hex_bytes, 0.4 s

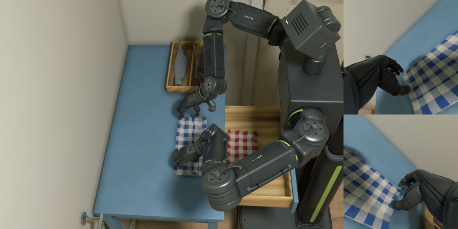R -29 1306 985, -4 100 0, -100 -4 9, 39, tips 13 14 105, 17 65 105, 3 66 105, -11 66 102, -23 68 92. L -39 1307 771, -3 100 0, 100 3 -3, 38, tips 13 -14 104, 17 -65 105, 3 -65 105, -11 -66 102, -23 -68 92. Base. Camera 2154, -6 79 60, 100 8 0

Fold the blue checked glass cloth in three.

8007F983984D7FA7F28DE7FF83B7F98007E37FA8017E77F98007B88017FF7BB8007F980083B7C48028009458007BD7F97FF82780180180C8078018428017FF839800800800800
